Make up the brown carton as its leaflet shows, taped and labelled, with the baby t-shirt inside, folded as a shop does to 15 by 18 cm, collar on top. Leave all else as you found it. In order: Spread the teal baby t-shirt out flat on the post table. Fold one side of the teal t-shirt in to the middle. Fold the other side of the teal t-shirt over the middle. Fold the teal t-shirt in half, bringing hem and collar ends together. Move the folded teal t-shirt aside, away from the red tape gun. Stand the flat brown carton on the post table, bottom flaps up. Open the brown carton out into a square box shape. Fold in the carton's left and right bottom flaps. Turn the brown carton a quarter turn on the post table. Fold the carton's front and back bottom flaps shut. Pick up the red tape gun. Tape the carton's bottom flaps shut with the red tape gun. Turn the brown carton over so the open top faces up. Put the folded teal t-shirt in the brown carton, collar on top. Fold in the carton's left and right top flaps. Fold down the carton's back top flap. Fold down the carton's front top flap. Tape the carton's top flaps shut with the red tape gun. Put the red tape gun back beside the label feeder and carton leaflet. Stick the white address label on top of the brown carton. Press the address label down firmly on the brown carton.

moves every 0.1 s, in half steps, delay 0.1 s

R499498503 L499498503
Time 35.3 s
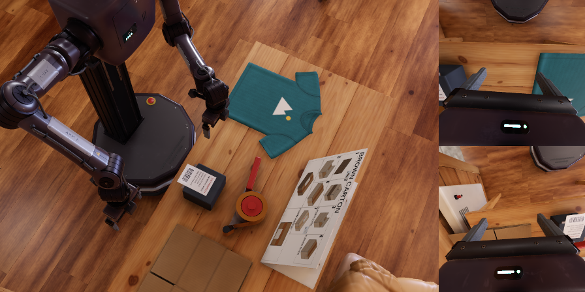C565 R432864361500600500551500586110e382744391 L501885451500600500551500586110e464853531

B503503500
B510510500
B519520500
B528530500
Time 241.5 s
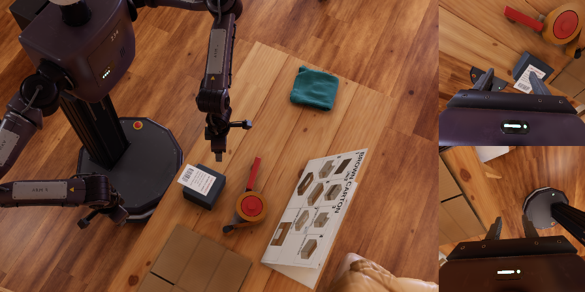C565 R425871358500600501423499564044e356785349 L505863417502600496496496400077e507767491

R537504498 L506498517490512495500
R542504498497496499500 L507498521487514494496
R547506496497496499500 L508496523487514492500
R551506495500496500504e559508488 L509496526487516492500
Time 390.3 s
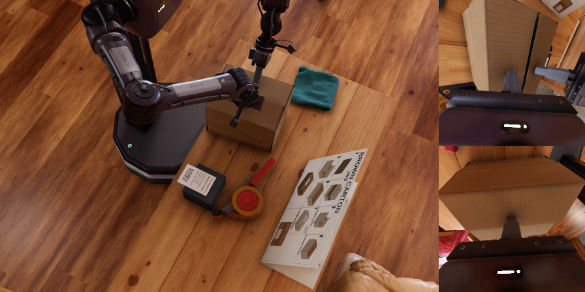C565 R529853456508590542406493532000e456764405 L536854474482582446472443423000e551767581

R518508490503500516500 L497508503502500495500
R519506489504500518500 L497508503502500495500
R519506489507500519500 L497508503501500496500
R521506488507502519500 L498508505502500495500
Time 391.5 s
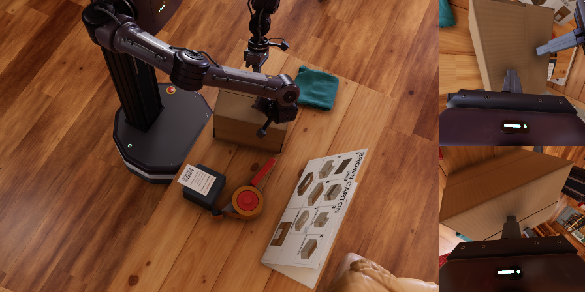C565 R540854452477582552414458529000e484766431 L536854474501585448462452421000e552764577

L493506505505500485508
L492506503507498485500
L492506501507498485513
L490504497507496485500
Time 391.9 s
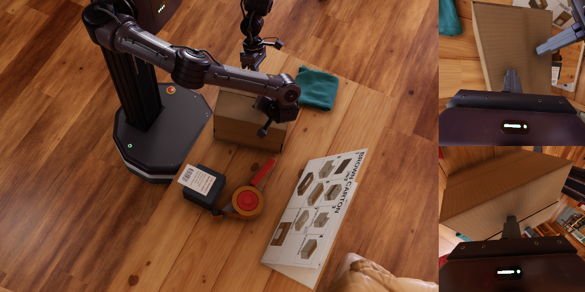C565 R540855452477582552414458529000e484766431 L536854474513586451458460419000e552763572

L490502495507496483519
L492504496509496482500
L494506500509496482508
L492504496507496485500
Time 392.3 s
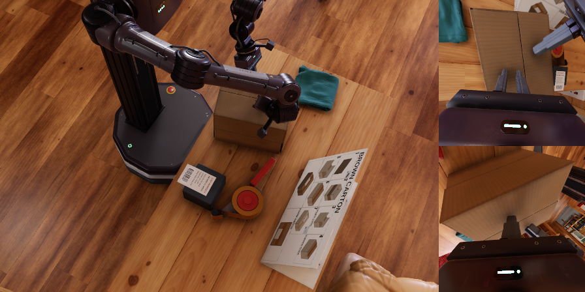C565 R540854452478582552414458529000e484766432 L534853471526585454455469416025e551761561

L495506498508496487508
R501502496 L494506496509496490500
L495506498510494492509
L494506494509494495500
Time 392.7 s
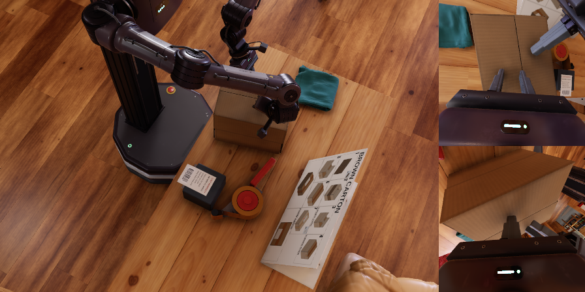C565 R540854452478582552414458529000e484766432 L533853470535585460456477413041e549760550

L494508494508494497509
L493506492508496497500
L494506496508496497508
L494506496506496498500
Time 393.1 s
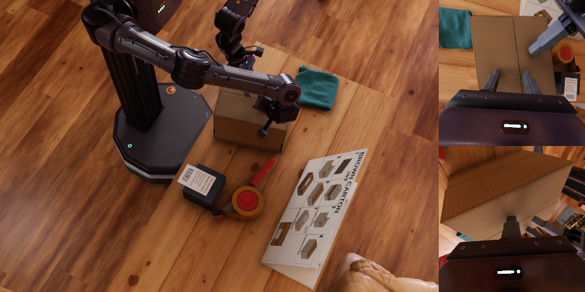C565 R540854452478582552414458529000e484766432 L532853467539585465457483411056e547760544

L497506499508494497500
L497506499508494497500
L497506497508494499500e485498469
L497508499510494499500
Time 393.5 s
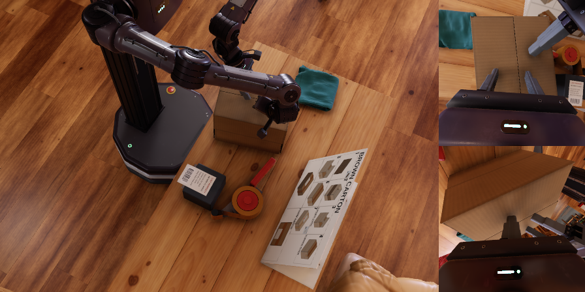C565 R540854451478583552414458530000e484766432 L532854467543586473461491408058e544759535

L497508499510492499500e479492465
L498508501510492499500e477488466
L496508501508494497500e479492469
L496508501504496499500e484494478
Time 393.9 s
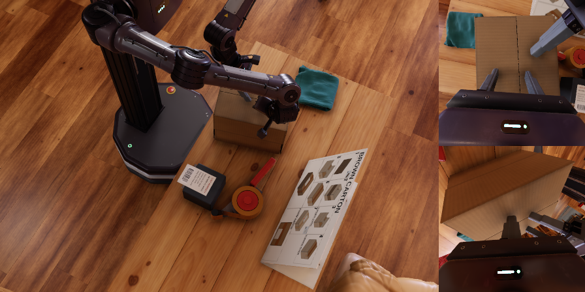C565 R540854451478583552414458530000e484766432 L533855466547586482465499406058e539757528

L496508501503498501500e489494487
Le496498495
R501502502500500500500
L499508503501498502500
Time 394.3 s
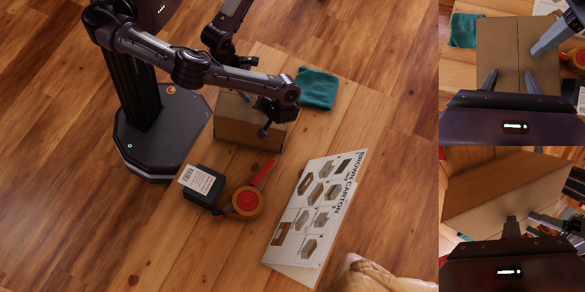C565 R540854451477583552414458530000e485766432 L533855466548586483466500406058e537755526

hold
L499508503501500502500
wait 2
R500496500
R501490497
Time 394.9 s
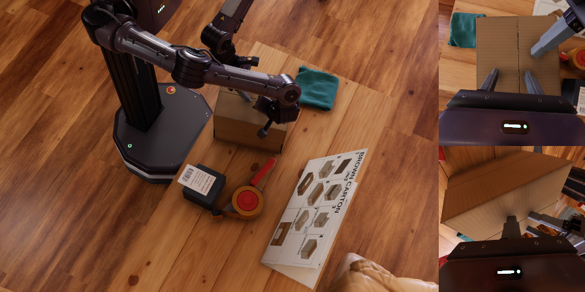C565 R540854451477582552414458530000e485766432 L533855466548586484467501406058e537755526

R502480495
R500470494
R495468491
R494472489500500500510
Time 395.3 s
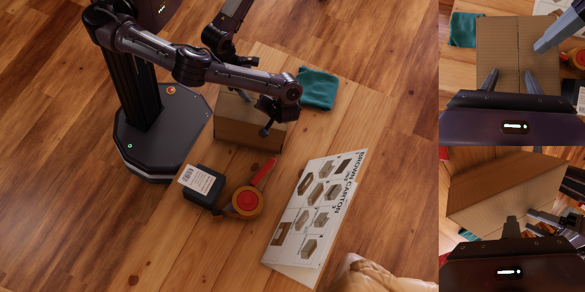C565 R541850450478583552414458530000e484763432 L533855466547586483467500406058e537755526

R492480490500500500506
R492486488497502499509
R485492480494504500500
R479496469492504501504
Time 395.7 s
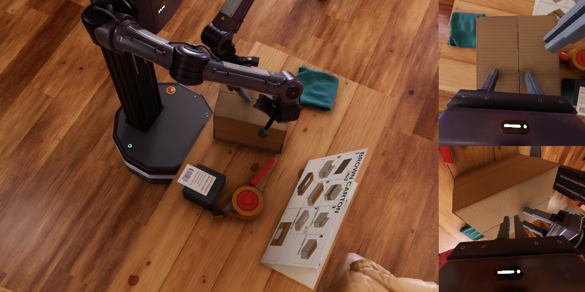C565 R540846446479583551414459531010e482760429 L533855466547586483467500406058e537755526

R474496461488506502500
R472496455484508501505
R468498450480510503500
R466498444478510503506
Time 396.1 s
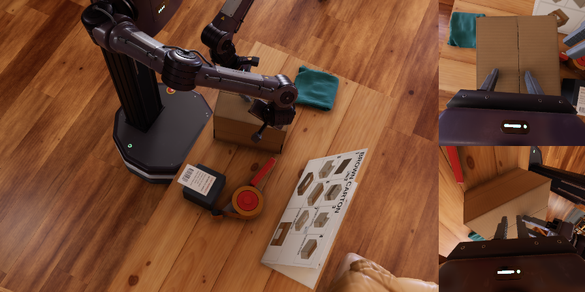C565 R535845437480588543417462540019e476757422 L533855466548586483467500406058e537755526

R466498444477510502500
R466500446477510502505
R468500450478510503500
R471500453480510503504
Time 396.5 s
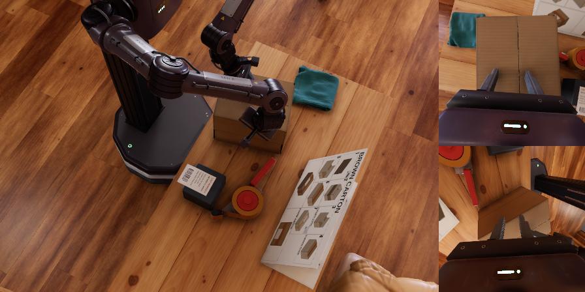C565 R528845424482594529421468552030e469754416 L533855466548586483467500406058e537755526

R472504457480510503500
R470512457482510502504e483494489
R468526458480510503500e486500490
R468536456479510501503e487510488
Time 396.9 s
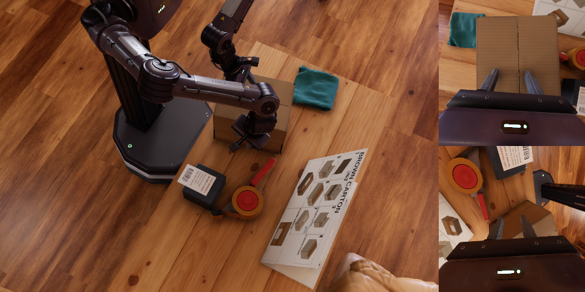C565 R522847415482597518425474561038e465752413 L533855466548586483467500406058e537755526

R468544456477510502500
R468550456477510502504
R468554458480510503500
R467556461480508503504
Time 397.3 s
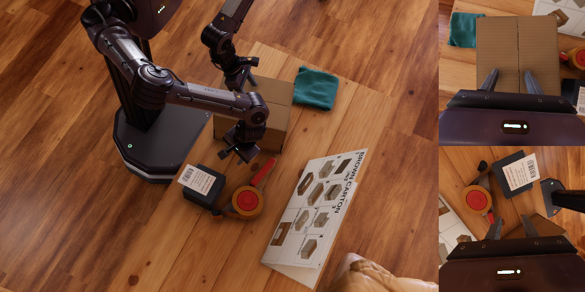C565 R514858403481598502431486571045e461756409 L533855466548586483467500406058e537755526

R470554464479508501500
R472550469481508500503
R476544474485508501500
R480538479488506502504
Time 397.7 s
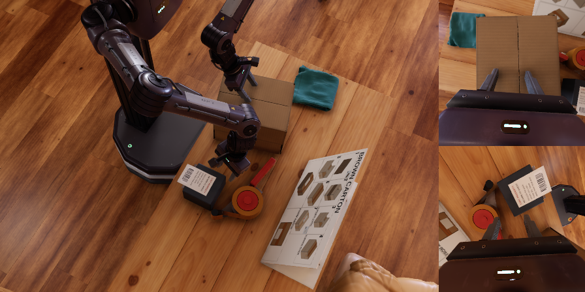C565 R508870395480597489436495577052e460762408 L533855466548586483467500406058e537755526

R487528486490504501500
R491516493494502500500e502522499
R497506497
hold
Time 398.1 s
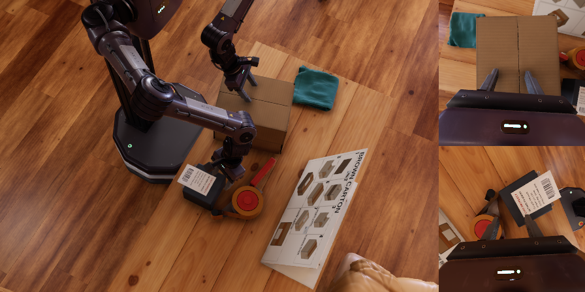C565 R506875392479596484438499579056e460765408 L533855466547586483467500406058e537755526

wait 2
R499498503
hold
L497508503 B500500502
L494508502501502502500 B501499504
L491508499501504502500 B501497507
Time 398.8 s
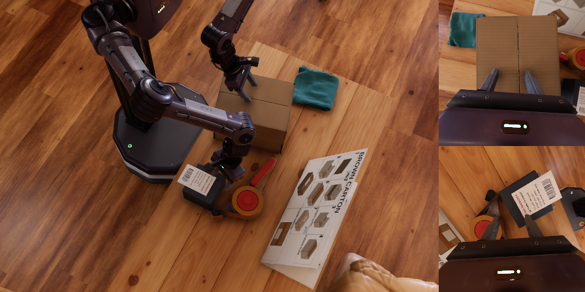C565 R506875392479596484438499578056e461765407 L533855466548586483467500406058e537755526

L489508498501504502500 B502496510
L485508495500506500500 B502496514
L483508493501506502500 B503495516
L483508493501508502500 B503494518
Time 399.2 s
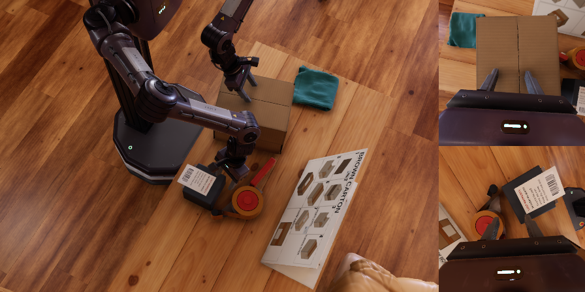C565 R510875393479596483436499577056e464765407 L532855466548586483466500406058e536755527

L480508492501508502500 B503494519
L480508490501508502500 B504494520
L480508490501508502500 B504493521
L480508490501510502500 B504493523
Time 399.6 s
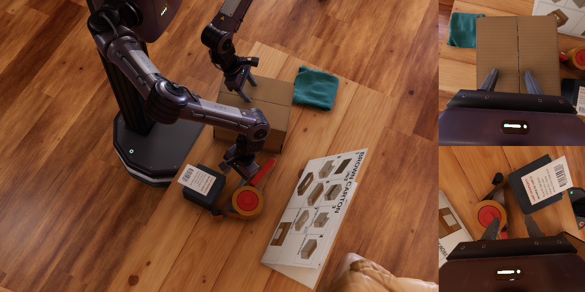C565 R519875394480596482431499572056e473765405 L532855466548586483466500406058e535755528

L480508490501510502500 B504493523
L480508490501508502500 B504493522
L480508492500508500500 B503493521
L482508491500508500500 B503494520
